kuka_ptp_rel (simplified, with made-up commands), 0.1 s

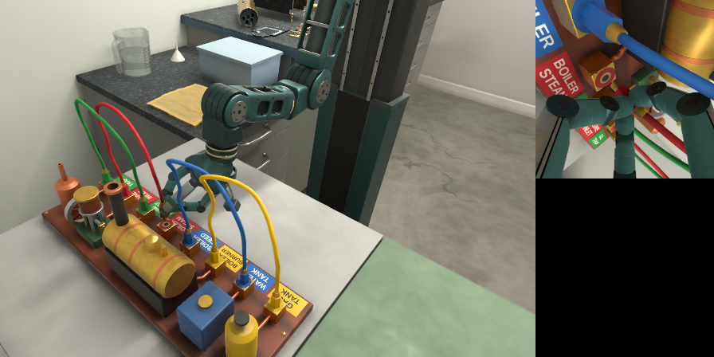R joints -4 10 96 0 -99 39, 542 -25 91, 62 -36 -69, 54 -45 72, 2, tips 0 0 143, 12 7 150, -12 7 150. Torso joints 833. Base. Camera 806 468 581, -59 -53 -61, -69 72 5

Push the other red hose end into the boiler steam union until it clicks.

PTP_REL {A1 0.04, A2 -0.04, A3 -0.43, A4 0.01, A5 0.47, A6 -0.03}
GRIP(19.1)
SET_thumb({thumb_x 0.0, thumb_y -1.1, thumb_z 1.1})
